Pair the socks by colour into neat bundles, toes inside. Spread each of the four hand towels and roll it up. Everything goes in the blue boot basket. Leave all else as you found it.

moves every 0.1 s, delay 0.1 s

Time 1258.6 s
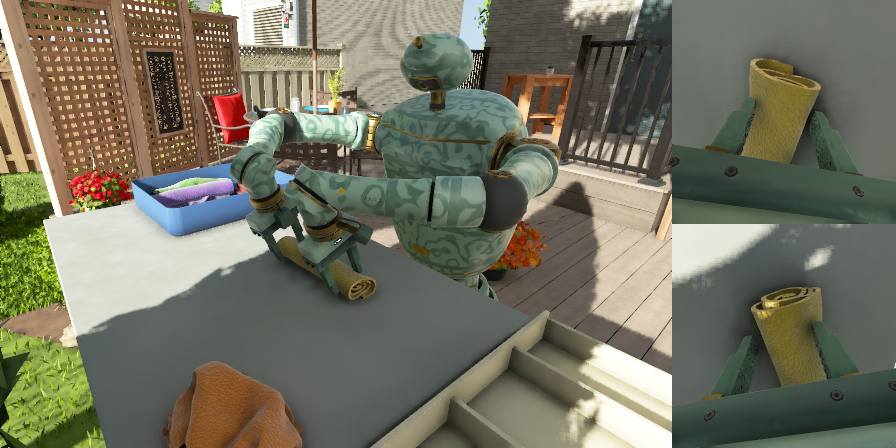C523 R476600447528593523568464565056e466539507 L505601415528593522428536441056e562549388

R497487498492500510500 L497487497492500510500
R497487499492500511505 L498487498491500511506
R502488502491500512500 L503488503490500512500
R509488506490500513506 L509488508490500513505e519498490
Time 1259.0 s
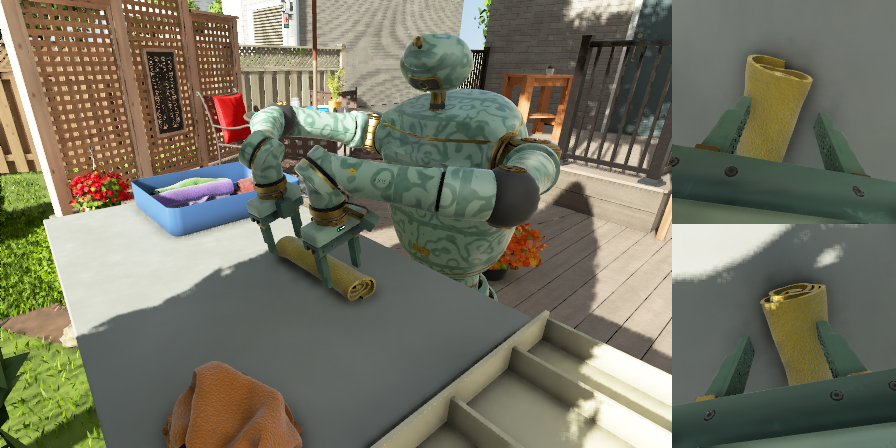C523 R475595446512599511572484568064e463535514 L504596414513599511424517437065e568546385

R511487509489500514500 L511487510489500513500
R511488509490500513500 L511488509490500512500
R507492505494500507500 L507493505494500507500
hold
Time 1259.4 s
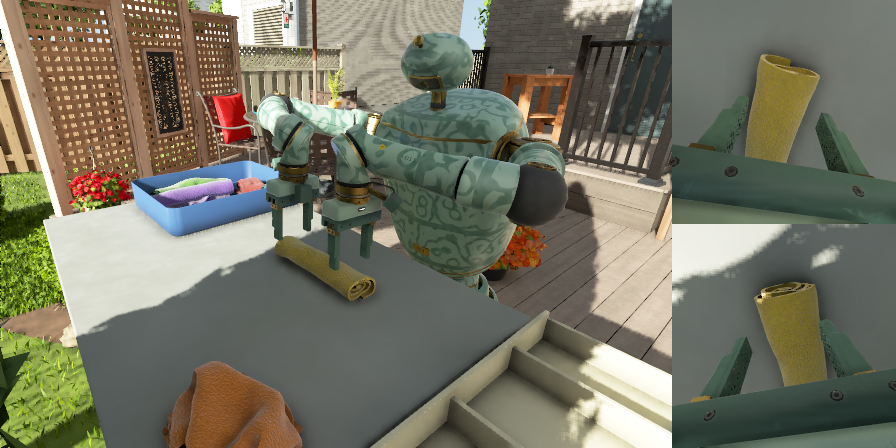C523 R479590450493600495573508568070e461530521 L508591418494600495423492437070e574544382

hold
L500500501
hold
hold
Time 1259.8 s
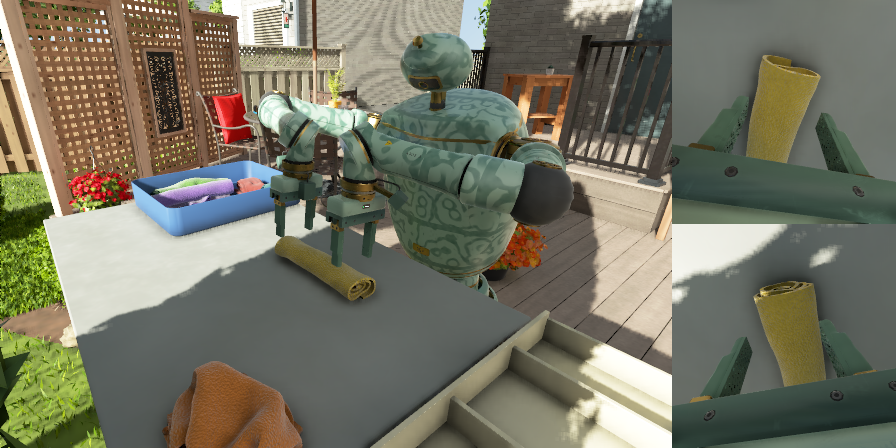C523 R479590450493600495573509568070e461530521 L508591418494600495423492437070e574544382

R504499498500500499504 L501493488498506501500
R508499495500500499508 L501485477496513502500
R510499493501501499500 L501482473496515502500
R510499494501501499504 L501483473496514502500
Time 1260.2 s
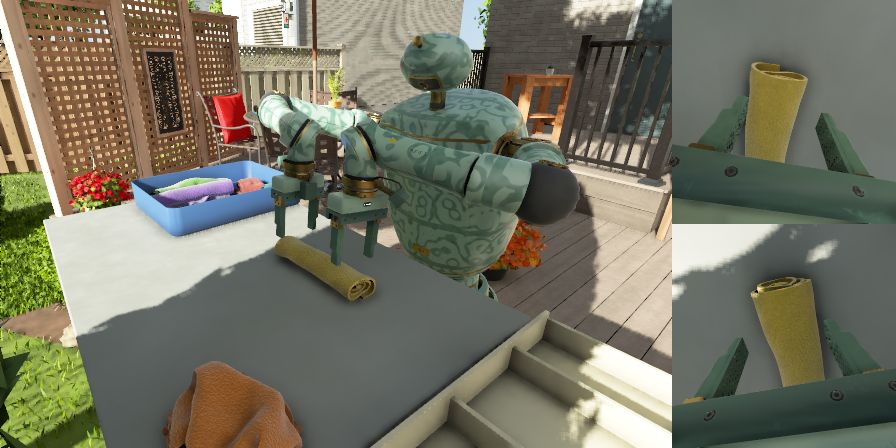C523 R481589448494600495573508568078e462530518 L508587411491599492416488447070e578543380

R509499494501501498500 L501484473496514502500
R509498494501501498504 L501483474495514502500
R509498494 L501483474495514502500
R509499494501500499500 L500483474495515502500
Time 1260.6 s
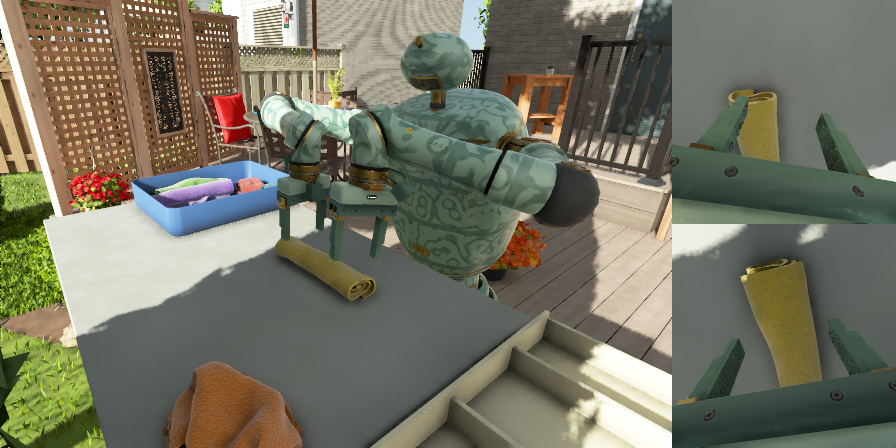C523 R485589445496600497574505567086e463531515 L508579399486598489407483468070e583543378

R508501493501501499500 L497487474494515501500
R508502492500501499500 L494490474492514502500
R507503492500501499500 L492492474491514502500
R507503492500501499503 L492492474490515502500
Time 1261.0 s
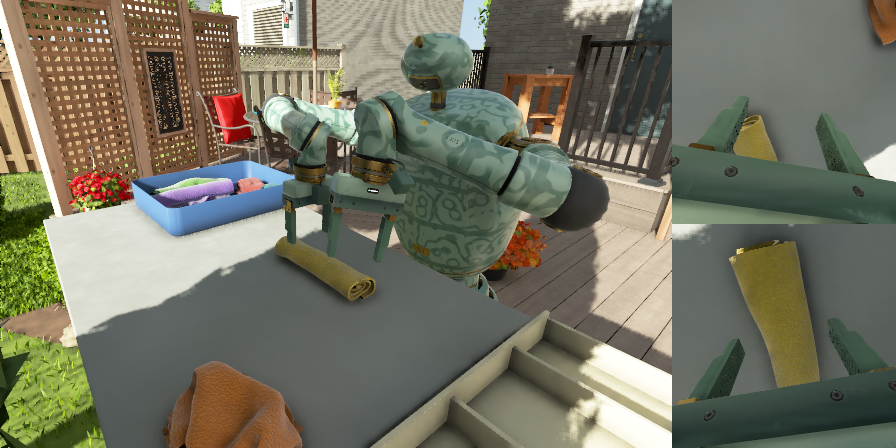C523 R489590442498600498575503566086e465532510 L506574387480597483403479491070e584546378

R507503492 L492491475490515503500
R507503492500500499500 L492491476491515503500
R508503492 L492491476491514502500
R507503492501501500503 L492491475491514502500e497514501
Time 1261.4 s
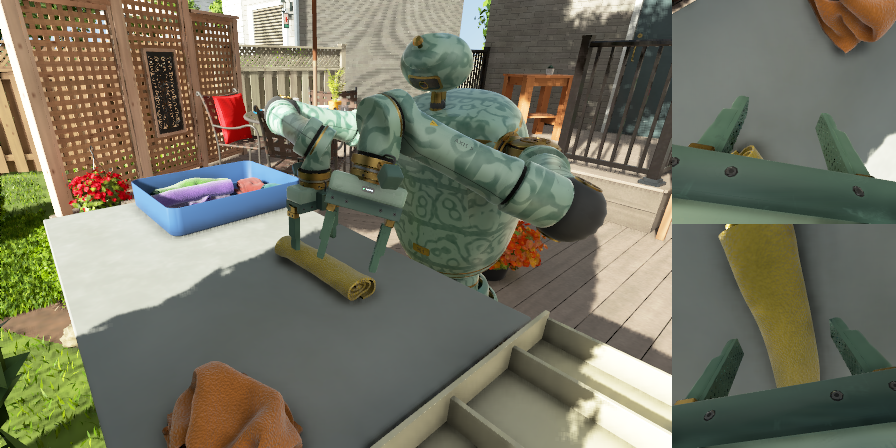C523 R492591438499600499575501566089e468533506 L502571376472593476404476517070e584550378

R507503492501501500500 L492491476491515503500
R507504492 L492491476491515502500
R505508495 L491492479490514501500
R501512499 L490492483489514500500
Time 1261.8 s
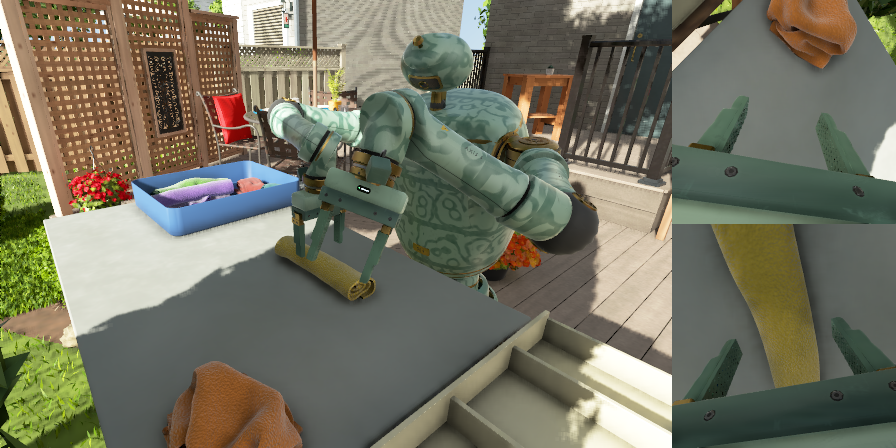C523 R495593434500600500576500565092e470535502 L499567365464589471412477541070e582555378

R500514501 L490492485488514499500
R501514501 L490491485488514499500
R501514501 L490491485489514499500
R500514501 L489492485489514499500
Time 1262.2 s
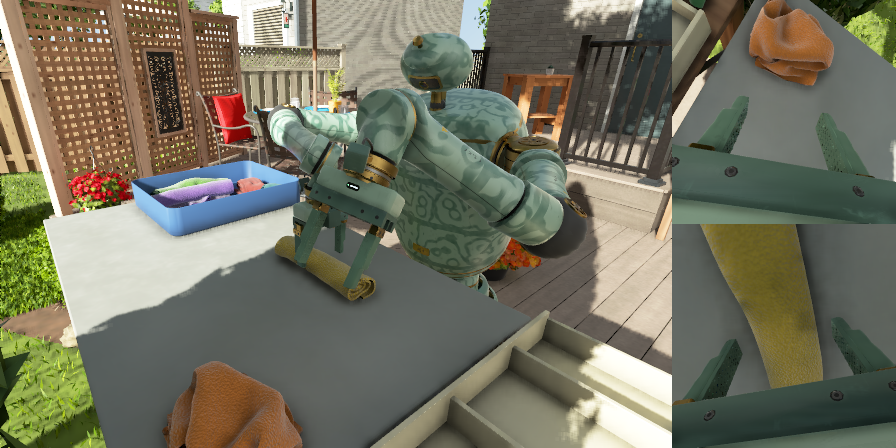C523 R495600434500600500576500565092e469538502 L494564358458584465423488562070e579556380

R500514501 L489492485489514499500
R501513500 L491493486490513499500
R501508500 L495495492493508500500
L498498498497503500500
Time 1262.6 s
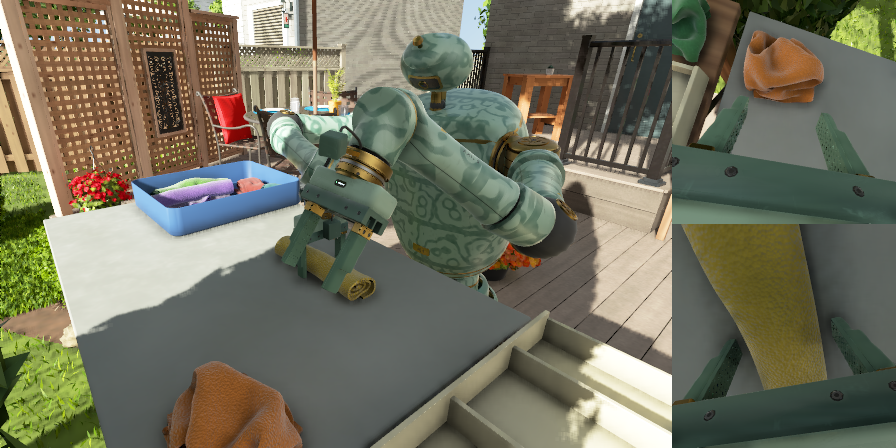C523 R495606434500600500576500565092e469542501 L490562351453580462437499577070e577557380

hold
R500499501500500499481
L501499501
R501499501500500500500
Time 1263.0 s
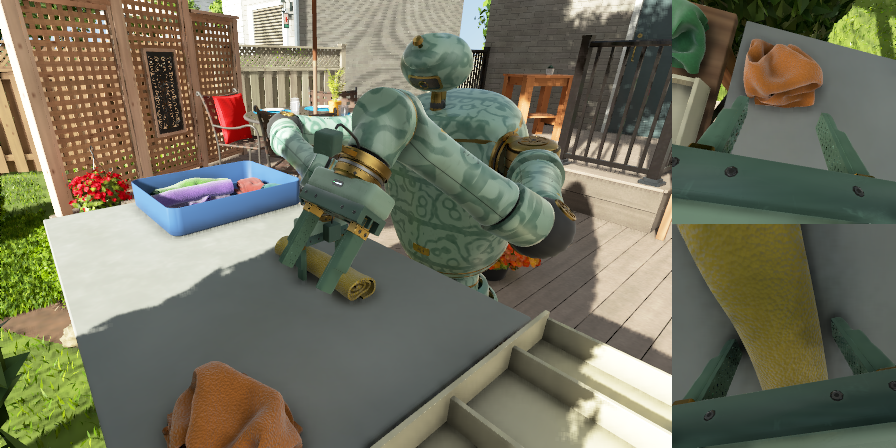C523 R494606434500600500576500565074e469542502 L489561351452579462438500578070e577557380

R501499500
hold
hold
R500500501500500500480
